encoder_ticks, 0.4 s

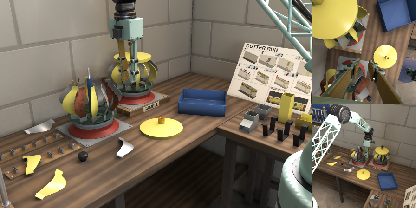R joints 13 46 83 -1 51 -106, 896 -200 989, -2 -1 -100, -100 -7 2, 36. Torso joints 149. Base. Camera -42 624 1371, 64 -67 -38, -73 -69 -1
2193,2577,2993,2039,2632,841,36,149,0,0,2048

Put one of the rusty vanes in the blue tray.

2147,2599,2863,2033,2735,1098,36,149,0,0,2048
